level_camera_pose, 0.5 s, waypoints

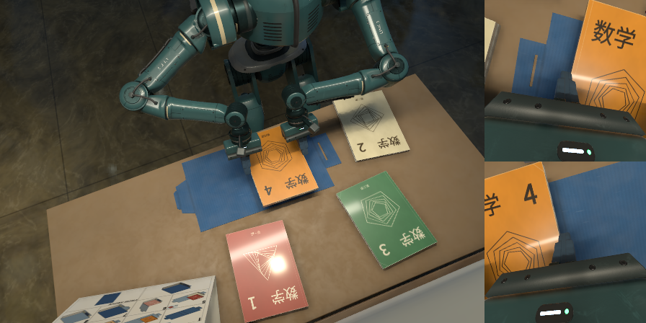R -77 1024 495, 8 90 -43, -96 -5 -29, 0. L 114 1025 558, 18 90 -40, -94 5 -33, 0. Base. Camera 1878, -8 89 46, 100 9 0
R481756374508590457404495471000 L529756389518590460406505467000 B500500500

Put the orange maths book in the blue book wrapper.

R484755375513590458405499469000 L525755389514590459405501469000 B506542499
